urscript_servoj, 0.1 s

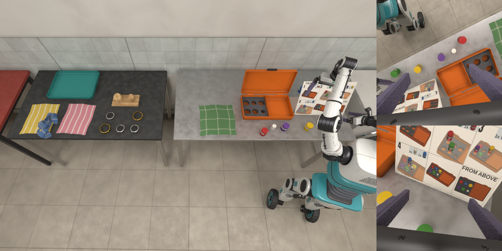R joints 114 18 -118 115 54 -45 -95, 507 50 192, 57 40 -72, 56 -83 -2, 128. L joints 5 146 15 76 145 -115 5, 310 399 536, 0 0 -100, 0 100 0, 128. Torso joints 388. Base. Camera -641 898 1530, 46 16 -87, 31 -95 -1
servoj([1.9960, 0.3210, -2.0574, 2.0037, 0.9394, -0.7927, -1.6568]) # right
rq_move(0) # right
servoj([0.0942, 2.5485, 0.2606, 1.3316, 2.5392, -2.0076, 0.0828]) # left
rq_move(0) # left
set_torso([0.388])
set_base([0.000, 0.000, 0.0000])

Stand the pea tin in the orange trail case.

servoj([1.9485, 0.2922, -2.0236, 1.9237, 1.1672, -0.9263, -1.3791]) # right
servoj([0.0951, 2.5484, 0.2604, 1.3320, 2.5392, -2.0081, 0.0831]) # left
